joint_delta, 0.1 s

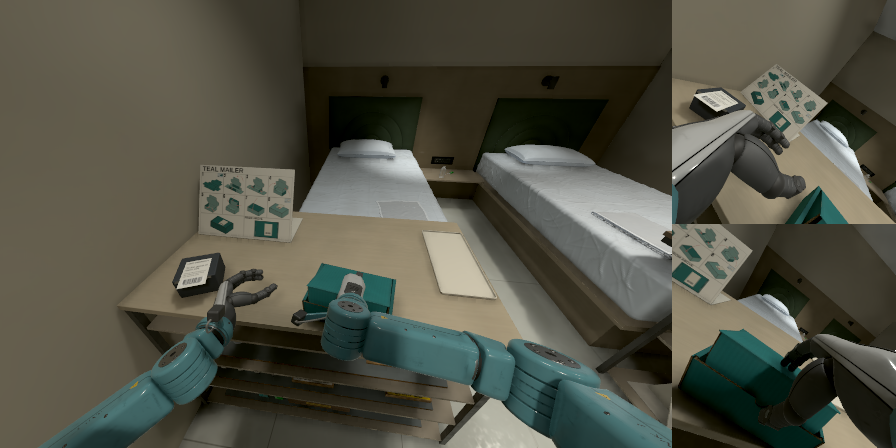R joints 59 10 -79 102 -1 -98 94, 515 5 113, 32 6 -94, 92 -26 30, 70, tips 15 6 124, 22 90 125, 4 93 124. L joints 7 43 -29 126 -26 -47 149, 513 208 172, 74 -63 -22, -64 -77 5, 47, tips 15 -16 124, 21 -78 125, 4 -78 125. Torso joints 316. Base. Head 4 34. Camera 153 7 591, 83 6 -56, 7 -100 0

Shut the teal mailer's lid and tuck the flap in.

R502505515500547507493499t500500500i500499500m500499500 L501501500502501499499501t500500500i500500500m501500499 B500500500 E500500
